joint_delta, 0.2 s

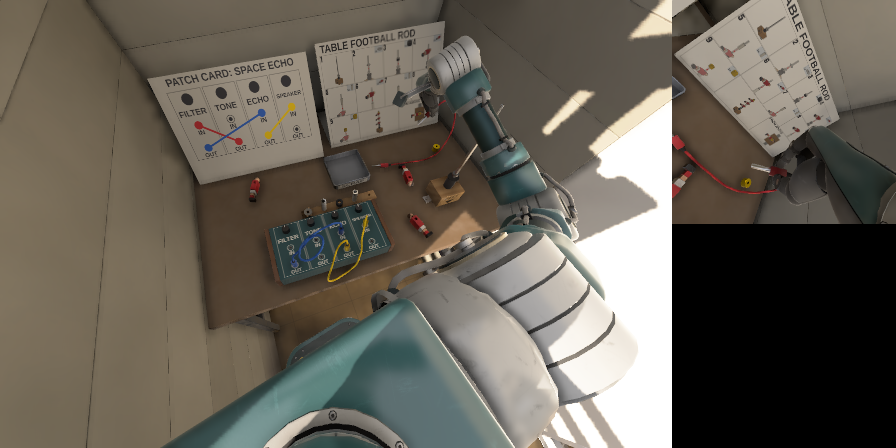R joints 7 55 13 101 25 -83 5, 483 -551 941, -12 -40 -91, 96 -28 -1, 1, tips 16 36 124, 19 58 126, 6 45 63, -10 43 56, -22 42 51. Torso joints 696. Head -30 63. Camera 107 -37 1397, 39 -22 -89, -50 -87 0

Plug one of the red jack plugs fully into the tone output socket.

R451547545558524493441499t502512496i499488496m500500500r500500500l500500500
